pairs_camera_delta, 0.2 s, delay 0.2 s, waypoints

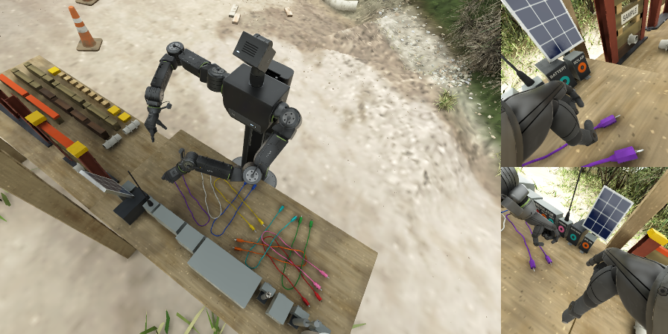R -476 -171 1245, 14 62 77, -48 73 -50, 61, tips 13 -11 103, 13 89 104, 5 37 63, -8 34 56, -18 32 50. L -414 48 1250, -28 25 93, 82 -45 36, 16, tips 14 -19 90, 14 -59 91, 5 -36 62, -8 -34 55, -18 -32 50. Base. Camera 1182, 9 -52 -85

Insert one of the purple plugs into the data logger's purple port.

R: position x=+0 y=+0 z=+0 rotation rx=-0.1 ry=-0.3 rz=+0.4 grip=-1 thumb thumb_x=+0 thumb_y=+0 thumb_z=+0 index index_x=+0 index_y=+0 index_z=+0 middle middle_x=+0 middle_y=+0 middle_z=+0 ring ring_x=+0 ring_y=-1 ring_z=+0 little little_x=+0 little_y=+0 little_z=+0 | L: position x=-7 y=-4 z=+16 rotation rx=+0.1 ry=-0.3 rz=-0.3 grip=+4 thumb thumb_x=+0 thumb_y=+3 thumb_z=+0 index index_x=+0 index_y=-3 index_z=+0 middle middle_x=+0 middle_y=+0 middle_z=+0 ring ring_x=+0 ring_y=+1 ring_z=+1 little little_x=+0 little_y=+0 little_z=+0 | base forward=+0 left=-1 turn_left=+0.0
